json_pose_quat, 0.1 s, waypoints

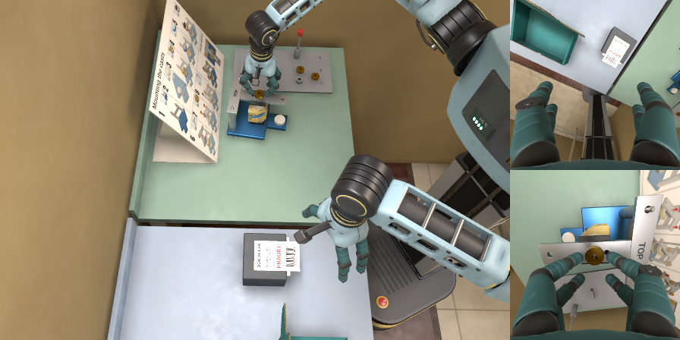R 394 -509 145, -1 1 -100, 80 -60 -1, 31, tips 18 -24 131, 19 24 131, -19 24 131, -19 -23 131. L 519 32 386, 0 0 -100, 0 -100 0, 112, tips 19 66 131, 19 -66 131, -19 -66 131, -19 66 131. Camera 774 197 1139, -22 -42 -88, -90 43 2
{"right": {"position": [0.394, -0.509, 0.145], "rotation": [0.004, -0.893, -0.450, 0.001], "gripper": 0.031, "thumb": [0.018, -0.024, 0.131], "index": [0.019, 0.024, 0.131], "middle": [-0.019, 0.024, 0.131], "ring": [-0.019, -0.023, 0.131]}, "left": {"position": [0.519, 0.032, 0.386], "rotation": [0.001, -1.000, 0.000, 0.001], "gripper": 0.112, "thumb": [0.019, 0.066, 0.131], "index": [0.019, -0.066, 0.131], "middle": [-0.019, -0.066, 0.131], "ring": [-0.019, 0.066, 0.131]}}

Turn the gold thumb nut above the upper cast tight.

{"right": {"position": [0.398, -0.511, 0.145], "rotation": [0.002, -0.838, -0.546, -0.001], "index": [0.019, 0.023, 0.131], "middle": [-0.019, 0.023, 0.130]}, "left": {"rotation": [0.001, -1.000, -0.002, 0.001]}}
